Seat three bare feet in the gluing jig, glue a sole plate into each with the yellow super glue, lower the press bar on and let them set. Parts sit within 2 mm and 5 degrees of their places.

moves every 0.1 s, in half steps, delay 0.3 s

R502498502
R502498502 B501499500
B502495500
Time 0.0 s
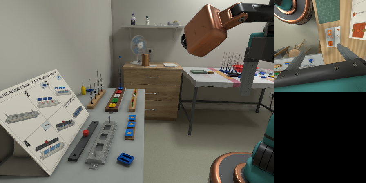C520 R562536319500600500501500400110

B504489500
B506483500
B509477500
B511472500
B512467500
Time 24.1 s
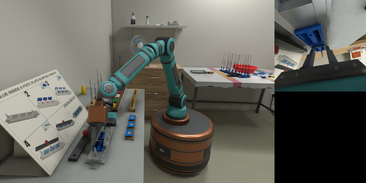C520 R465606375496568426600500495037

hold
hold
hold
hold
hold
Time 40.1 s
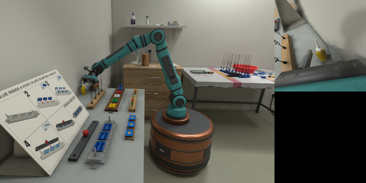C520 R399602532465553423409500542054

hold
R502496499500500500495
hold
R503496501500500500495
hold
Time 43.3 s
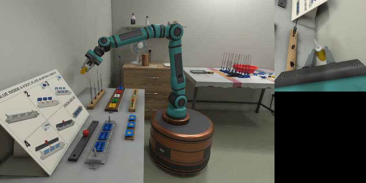C520 R415559506449567446427433487029

R532492370525498520500
R532496371525498519500
R533500373525498519500
R533502368527498517500
R535504362529498518500
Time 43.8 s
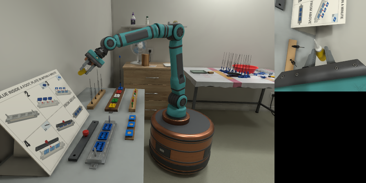C520 R421557478439568458438427473029

R536508356531500519500
R536512352532500520500
R537518349534498519500
R538520350537498519500
R539526350538496518500
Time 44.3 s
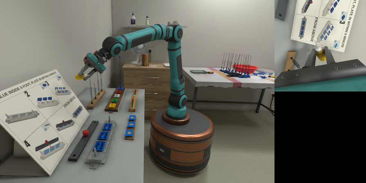C520 R428559449431567472447427456029

R541530354541496519500
R539538356546494519500
R542546361548494520500
R541554369554492518500
R541562375558492519500
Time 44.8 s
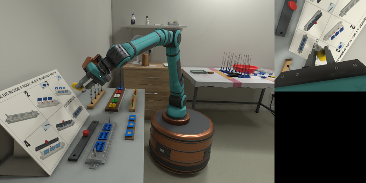C520 R436565417423563489458436436029

R542570384562490519500
R542578393564488518500
R538584409567488518500
R534588424564490515500
R528582446551492512500
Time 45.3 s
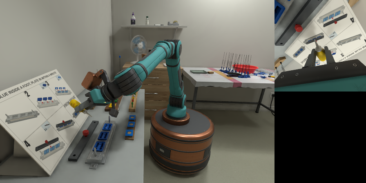C520 R444578390415552508469464412029

R520568466536494509500
R511540485520496505500
R505518497
hold
hold
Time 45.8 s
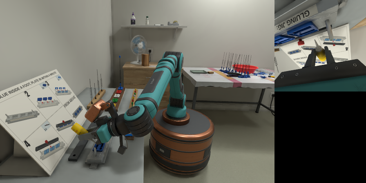C520 R450595376410538520477498403029

hold
hold
hold
hold
R501494504
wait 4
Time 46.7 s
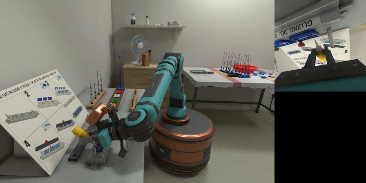C520 R450597376410538521478500403029

R501498498500496500500
R501500496500490500500
R501500494500486500500
R499500494500484500500
R499502494500484500500
R499504492500484500500
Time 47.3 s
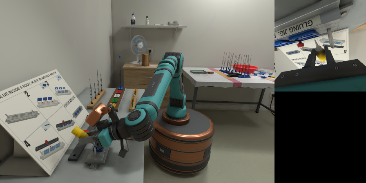C520 R450597375409538518481500402029

R501506494500484500500
R501510494500486500500
R502508498
hold
hold
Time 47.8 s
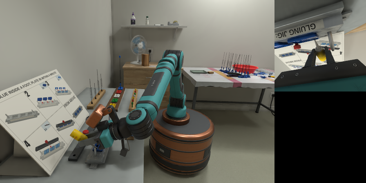C520 R450599374408538507492500400029

hold
R500486504
R501476512
R501474526
R504480542
R505488554
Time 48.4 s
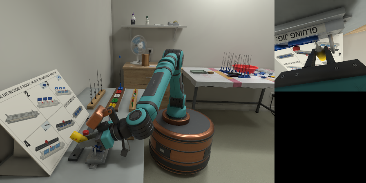C520 R450600373408538505495500400029

R505494560
R505496562
R507500560
R504508548
R504516534
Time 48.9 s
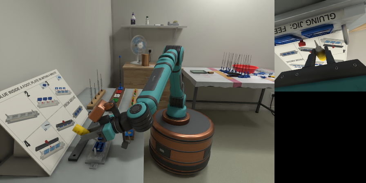C520 R450597381407538505495500400029

R503514518
R503508510
hold
hold
hold
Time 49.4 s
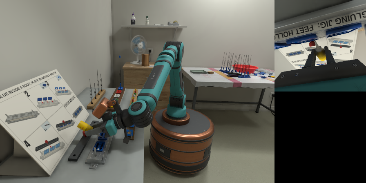C520 R451599390408538505495500400029

R502484506500502500500
R503476512500506500500
R503474526500514500500
R506484538500522500500
R506490548500528502500
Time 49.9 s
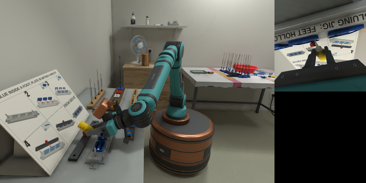C520 R451599391408538506494500400029

R508494551500532502500
R509496553500532502500
R509496553500532500500
R510496555500534500500
R509496556500534500500
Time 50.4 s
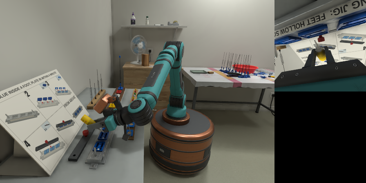C520 R451597399410537521477500403029

R510498556500534500500
R509500553500532500500
R509508542500526500500
R508514532500518500500
R507514519
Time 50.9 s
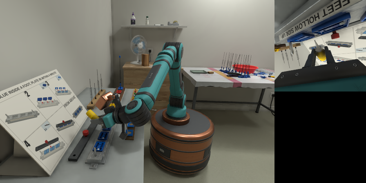C520 R453597410417538542455500411029

R504506510500506500500
hold
hold
hold
hold
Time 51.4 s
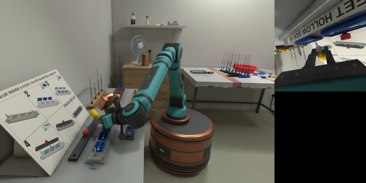C520 R454600415422538550446500416029

R501476504
R497454509494498502500
R486426526479498502500
R475410545461498502500
R463400567445498500500
R453398583435498499500
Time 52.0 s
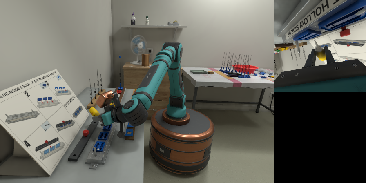C520 R453596416422538550446498416029

R453402596434498498500
R453408606434498498500
R453418615437496497500
R453424624439496497500
R455430631442494496500
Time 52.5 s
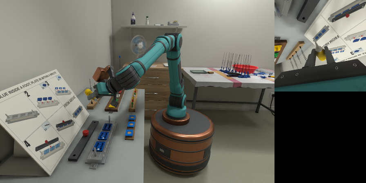C520 R446578429422553532446469422029

R457436636445494495500
R459442636448492494500
R460448635449492491500
R463452632452494490500
R466458628455494490500
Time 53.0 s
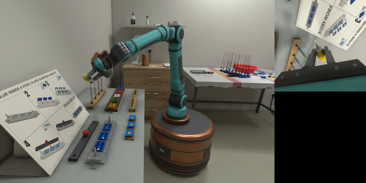C520 R434562458424564500447437443029

R467464620458494490500
R470470614461494488500
R471474609463496486500
R472478605463496484500
R471482605465496481500
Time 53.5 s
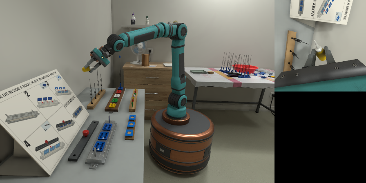C520 R426554484429566474444426463029

R470484607464496479500
R466492614461498474500
R463500620455500469500
R459516624452502461500
R455532620449506455500
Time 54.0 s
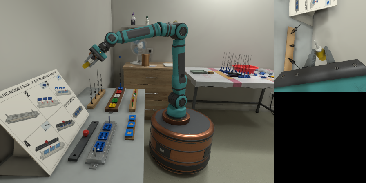C520 R420551507439565455435427481029

R452558604450512449500
R451584583451518445500
R453608553455524444500
R455626530459528446500
R461632507467528451500
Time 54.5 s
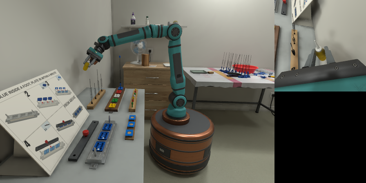C520 R411556529455562436417445505029

R467630492471526458500
R474620483478524467500
R480608479483520474500
R487590483488514481500
R493572488493510488500
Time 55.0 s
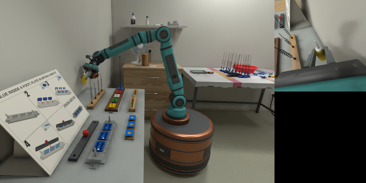C520 R401584535465557425407487534029

R498544495
hold
hold
hold
hold
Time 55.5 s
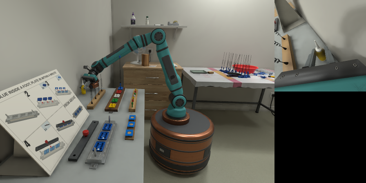C520 R398601532464555424410500543029

hold
hold
R502498499
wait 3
R503474501
R506450504502498504500
R511424510507494510500
R519410517515488517500
R527398525522482525500
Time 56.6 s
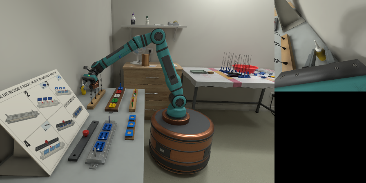C520 R398601532464555425410500543029

R534392527529478531500
R542382520535474540500
R551376507540474545500
R561382481545474549500
R567392454548478550500
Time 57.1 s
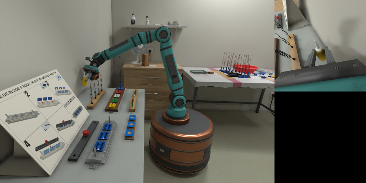C520 R402583536464559428407484534029

R569412423548484548500
R568430404546490542500
R563450395541494535500
R555464395534496530500
R548474396531498525500
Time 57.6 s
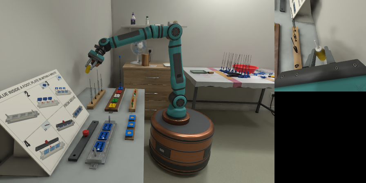C520 R414560530454567441416447506029

R548482396530500523500
R547486393529502522500
R547490391531502520500
R546496388530504519500
R545500384532504517500
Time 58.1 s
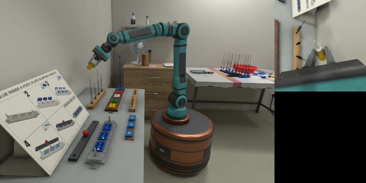C520 R426553508440569459429431487029

R547506379536504518500
R547510375538504517500
R550518369543504516500
R548520365546504516500
R548530363550504515500
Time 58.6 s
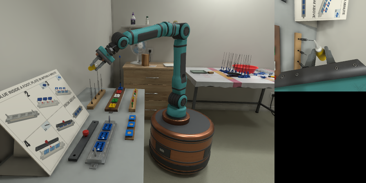C520 R434552487431568475437427473029

R547538364552504513500
R544548368555504512500
R539558373557504509500
R535568382562502506500
R530578390565500504500
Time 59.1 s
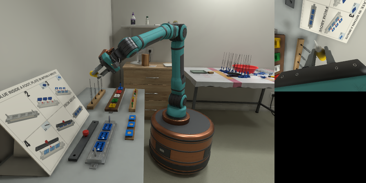C520 R445559455423564502445434449029

R524588400568500501500
R519596410567500499500
R514602421566500497500
R511604434561500494500
R508592454549500494500
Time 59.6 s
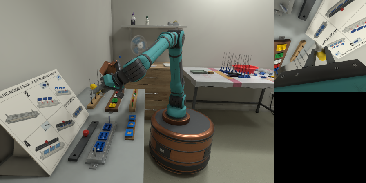C520 R452574430421553530446461425029

R504574473534500497500
R501544487519500500500
R502520496509500499500
hold
hold
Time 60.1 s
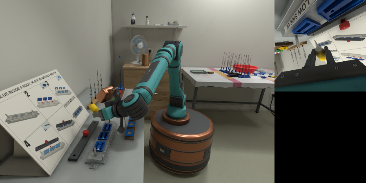C520 R454594417422539549446496416029

hold
R501504502
R501510502
R501514502
R501514502
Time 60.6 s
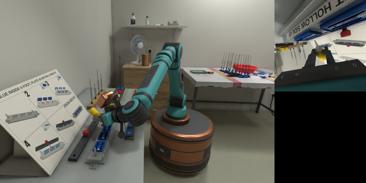C520 R454597416422538550446500416029

R501510502
hold
hold
hold
hold
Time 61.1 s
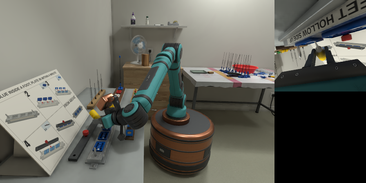C520 R454600416422538550446500416029

R503484501
R503472501
R503460501
R501460502
R501472502
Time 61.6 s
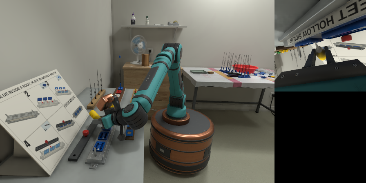C520 R454600416422538550446500416029

hold
hold
hold
hold
hold
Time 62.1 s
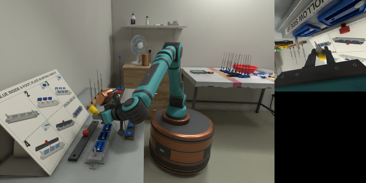C520 R454595416422538550446500416029

R502494503
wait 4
R494478509494500502500
R483458518485498503500
R460438538468496506500
R440428555452494507500
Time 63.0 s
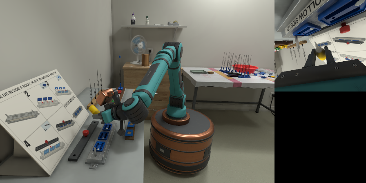C520 R454594416422538550446500416029

R427426575440494507500
R426424589435494506500
R430426603435494506500
R437428614437494502500
R444432622441494500500
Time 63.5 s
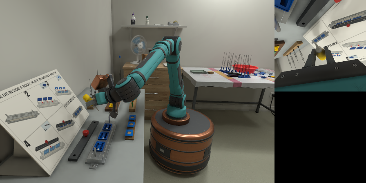C520 R445584424420545539448478417029

R451436629443494497500
R457440635443494496500
R462442637448494493500
R467448630453494491500
R472452621458494491500
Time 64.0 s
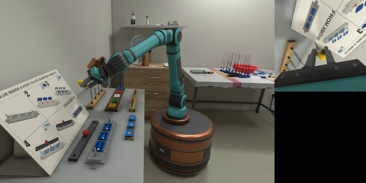C520 R430569450418557509452441436029

R477460611462496491500
R481462605466496492500
R482466606467496489500
R480464608466496488500
R480468610466498485500
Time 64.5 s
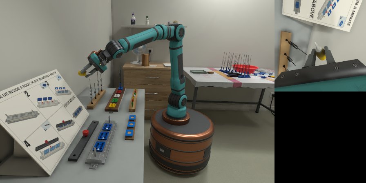C520 R423559476422561486449426456029

R480470609468498483500
R482472607468498484500
R482476607467500481500
R480480613466500479500
R479482620462500474500
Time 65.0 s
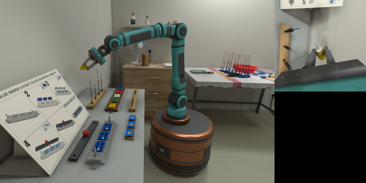C520 R418553498429564469442423473029

R475488630459500468500
R473496633457502463500
R470518627453506456500
R465542612453512449500
R461574580453518447500
